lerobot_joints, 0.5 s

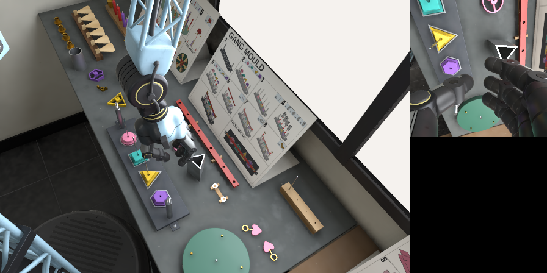R joints 54 63 -6 135 -7 -28 9, 254 -364 182, 6 -17 -98, 51 -84 18, 14, tips 0 -19 176, 30 17 178, 0 18 178, -30 17 178. Torso joints 875. Camera -172 -514 905, 57 9 -82, 23 -97 6
{"j1.pos": 53.9, "j2.pos": 62.9, "j3.pos": -6.5, "j4.pos": 135.3, "j5.pos": -7.3, "j6.pos": -28.4, "j7.pos": 9.4, "grip.pos": 9, "thumb_x.pos": 0.0, "thumb_y.pos": -19.5, "thumb_z.pos": 175.6, "index_x.pos": 30.3, "index_y.pos": 16.7, "index_z.pos": 178.0, "middle_x.pos": 0.0, "middle_y.pos": 17.6, "middle_z.pos": 178.2, "ring_x.pos": -30.3, "ring_y.pos": 16.7, "ring_z.pos": 177.8, "t1.pos": 874.7}

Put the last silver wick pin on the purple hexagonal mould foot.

{"j1.pos": 67.0, "j2.pos": 61.0, "j3.pos": -2.9, "j4.pos": 119.5, "j5.pos": -21.1, "j6.pos": -11.8, "j7.pos": 6.3, "grip.pos": 9, "thumb_x.pos": 0.0, "thumb_y.pos": -18.9, "thumb_z.pos": 175.5, "index_x.pos": 30.3, "index_y.pos": 16.9, "index_z.pos": 177.7, "middle_x.pos": 0.0, "middle_y.pos": 17.6, "middle_z.pos": 178.3, "ring_x.pos": -30.3, "ring_y.pos": 16.5, "ring_z.pos": 177.5, "t1.pos": 874.7}
